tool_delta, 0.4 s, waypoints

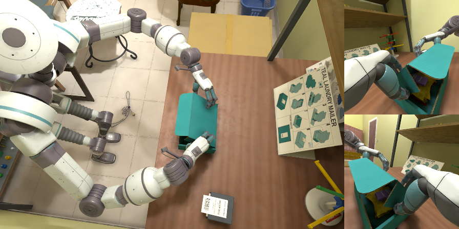R 101 989 315, 15 85 51, 82 -40 42, 68, tips 21 14 153, 30 102 154, 6 101 154. L 130 990 530, 0 84 -54, -68 39 62, 68, tips 21 -14 154, 30 -103 155, 6 -101 154. Base. Camera 1881, -3 91 42, 100 3 0

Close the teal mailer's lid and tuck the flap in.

R489492492500500500497t501502500i500498500m500500500 L499505444496503497498t501500499i499502500m500500500 B500500500
